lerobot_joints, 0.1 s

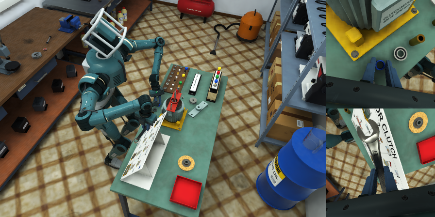R joints 127 64 -109 100 -72 101 -43, 430 -347 1101, 0 0 -100, 98 -20 0, 17. L joints 76 52 -117 125 -144 41 44, 366 116 786, 31 -39 -87, -79 -62 0, 22. Torso joints 384. Base. Camera 699 -1061 2150, -16 63 -76, 96 29 4
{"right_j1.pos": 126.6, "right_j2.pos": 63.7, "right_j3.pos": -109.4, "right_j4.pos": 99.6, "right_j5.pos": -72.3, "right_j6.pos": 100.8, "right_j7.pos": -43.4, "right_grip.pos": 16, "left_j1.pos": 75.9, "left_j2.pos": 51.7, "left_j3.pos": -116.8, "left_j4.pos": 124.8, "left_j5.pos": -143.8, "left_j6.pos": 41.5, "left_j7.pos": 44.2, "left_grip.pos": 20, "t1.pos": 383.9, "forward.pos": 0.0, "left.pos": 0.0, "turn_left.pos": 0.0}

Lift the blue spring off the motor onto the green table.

{"right_j1.pos": 126.7, "right_j2.pos": 63.7, "right_j3.pos": -109.4, "right_j4.pos": 99.6, "right_j5.pos": -72.3, "right_j6.pos": 100.8, "right_j7.pos": -43.3, "right_grip.pos": 0, "left_j1.pos": 75.8, "left_j2.pos": 51.7, "left_j3.pos": -116.8, "left_j4.pos": 124.8, "left_j5.pos": -143.8, "left_j6.pos": 41.5, "left_j7.pos": 44.2, "left_grip.pos": 30, "t1.pos": 384.0, "forward.pos": 0.0, "left.pos": 0.0, "turn_left.pos": 0.0}
